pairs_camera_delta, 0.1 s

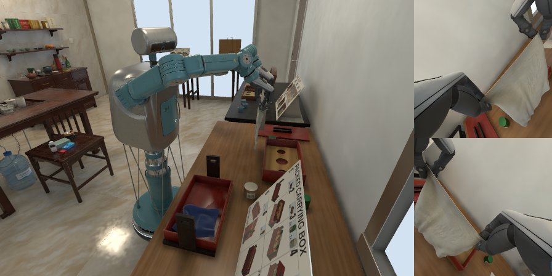R 247 -139 943, 2 88 47, 100 1 -7, 0, tips 13 40 124, 21 46 124, 5 49 126. L 303 -237 1121, 3 88 47, -89 -19 42, 0, tips 16 -40 124, 17 -51 125, 4 -45 124. Base. Camera 664, -3 -88 -47

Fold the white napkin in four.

R: thumb thumb_x=+5 thumb_y=+22 thumb_z=-9 index index_x=-2 index_y=-13 index_z=-6 middle middle_x=+0 middle_y=-8 middle_z=-4 | L: grip=+1 thumb thumb_x=+2 thumb_y=-21 thumb_z=-9 index index_x=+3 index_y=+16 index_z=-7 middle middle_x=+1 middle_y=+5 middle_z=-3 | base forward=+0 left=+0 turn_left=+0.0
